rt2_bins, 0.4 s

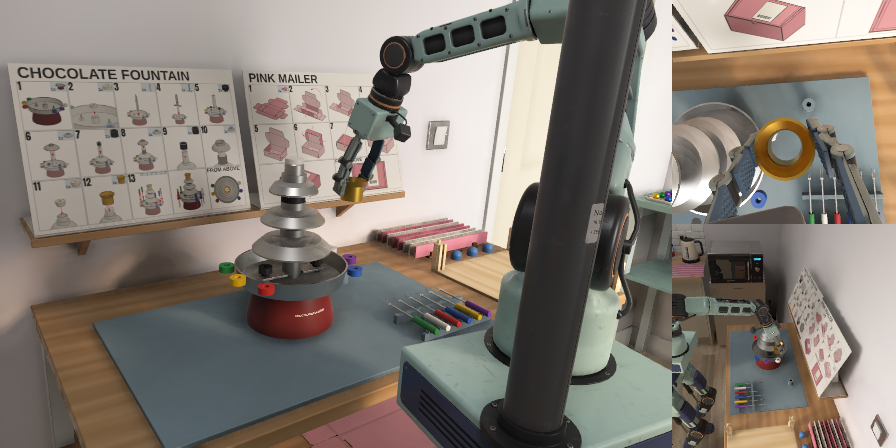R 602 -16 1106, 36 14 -92, 37 -93 0, 58. Base. Camera -390 497 1358, 86 -42 -29, -42 -90 5

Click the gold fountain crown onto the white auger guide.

0 112 179 196 127 127 110 167 128 128 128
